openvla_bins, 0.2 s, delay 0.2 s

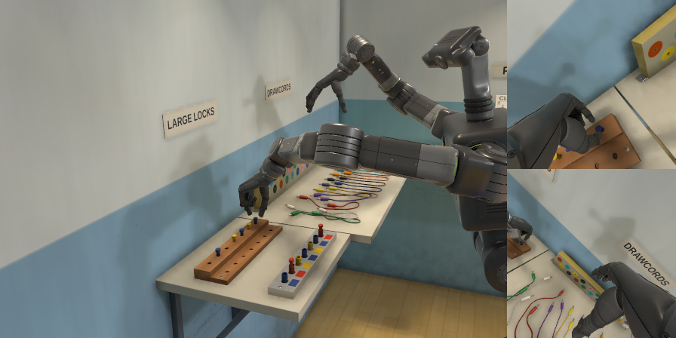R 246 -200 1593, 4 96 28, -96 -4 28, 96, tips 15 -12 123, 21 106 124, 4 106 125, -13 107 122, -28 104 102. L 5 128 1423, 4 96 27, 90 8 -42, 11, tips 15 -28 125, 15 -65 126, 6 -43 74, -10 -40 66, -22 -39 59. Base. Camera 583, -4 -96 -28

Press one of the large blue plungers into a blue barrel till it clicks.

128 128 128 128 128 128 255 128 128 128 128 128 128 128 128 128 128 128 128 128 128 128 128 129 129 128 128 128 29 128 128 128 128 128 128 128 128 128 128 128 128 128 128 128 128 128 128
